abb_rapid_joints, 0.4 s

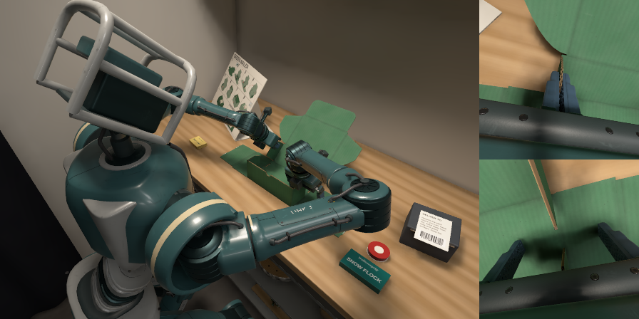R joints 97 31 -109 99 -105 68 -108, 522 -114 17, 32 0 -95, 1 -100 0, 110. L joints 89 30 -97 100 45 -72 80, 591 96 77, 69 1 -72, 1 -100 -1, 3. Torso joints 251. Base. Camera -89 -502 687, 51 62 -60, 76 -65 -3
T_ROB_R: MoveAbsJ [97.2,30.9,-108.9,99.3,-104.6,67.5,-107.7], vmax, fine, tool0;
T_ROB_R: g_MoveTo 109.8;
T_ROB_L: MoveAbsJ [89.5,29.9,-96.5,99.9,44.9,-72.3,80.3], vmax, fine, tool0;
T_ROB_L: g_MoveTo 3.1;
Set_torso [250.7];
Set_base [0.0,0.0,0.0];

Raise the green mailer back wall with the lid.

T_ROB_R: MoveAbsJ [95.8,29.8,-110.6,98.6,-107.4,67.3,-104.8], vmax, fine, tool0;
T_ROB_R: g_MoveTo 110.0;
T_ROB_L: MoveAbsJ [87.8,31.4,-96.8,105.0,45.6,-74.1,81.9], vmax, fine, tool0;
T_ROB_L: g_MoveTo 4.0;
Set_torso [249.2];
